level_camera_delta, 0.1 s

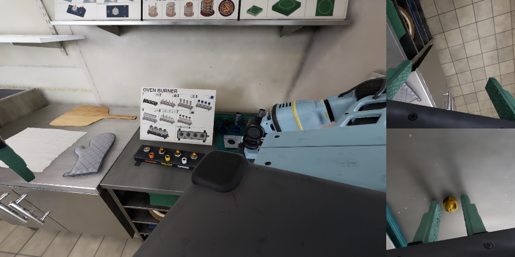R 241 523 437, 0 100 0, -8 0 -100, 31. L -315 199 95, 0 100 0, -57 0 -82, 110. Base. Head -55 36. Camera 538, 0 59 81, 100 0 0

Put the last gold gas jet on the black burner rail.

R500500500500500500471 L500500500 B500500500 E501500
